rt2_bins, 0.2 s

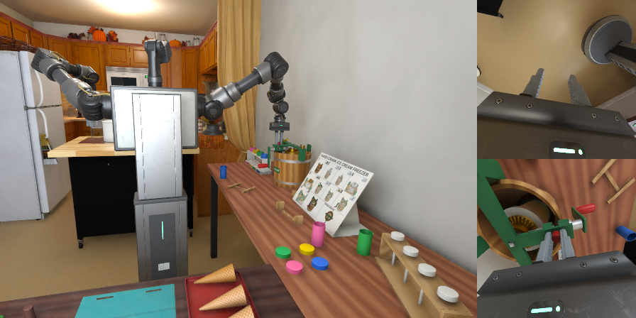R 185 -697 263, 0 0 -100, 9 100 0, 16. L 518 360 340, 0 0 -100, -88 -47 0, 48. Base. Camera -1263 37 519, 92 -31 -22, -31 -95 3

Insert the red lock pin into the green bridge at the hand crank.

0 128 128 129 128 128 128 163 128 128 128 128 128 128 143 128 128 128
